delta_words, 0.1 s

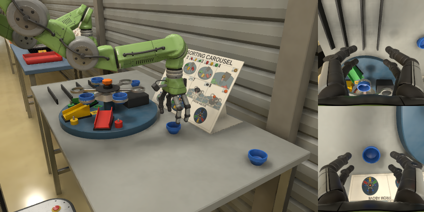R 54 411 900, 0 100 0, -53 0 85, 91, tips 18 -54 147, 18 53 147, -18 53 146, -18 -53 147. L -362 325 1337, 0 100 0, 85 0 53, 66, tips 18 41 147, 18 -40 146, -18 -40 146, -18 41 147. Base. Camera 489, 0 39 92, 100 0 0

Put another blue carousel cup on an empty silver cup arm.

R right 1 down 17 away 2 close 18t500512500i500489500m500488500r500511500 L right 0 close 1t500500500i500500500m500500500r500500500 B500500500
